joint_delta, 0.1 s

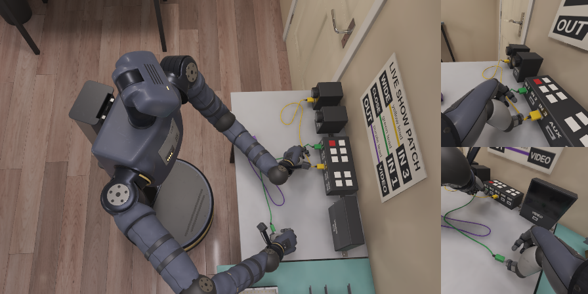R joints 95 33 -133 86 -30 14 151, 557 -97 872, -23 30 -93, 79 61 0, 12, tips 15 28 124, 15 65 125, 7 44 74, -10 40 66, -21 39 60. L joints 26 5 -34 83 -39 -105 143, 596 223 871, 67 23 -70, 32 -95 -1, 15, tips 15 -25 124, 15 -68 125, 7 -43 74, -10 -41 66, -21 -39 59. Torso joints 734. Base. Camera 388 -413 2322, -9 37 -93, 95 31 3

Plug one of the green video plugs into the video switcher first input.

R500496497501500495501499t500500500i500500500m500500500r500500500l500500500 L529475503405501548534499t500500500i500500500m500500499r500500500l500500499
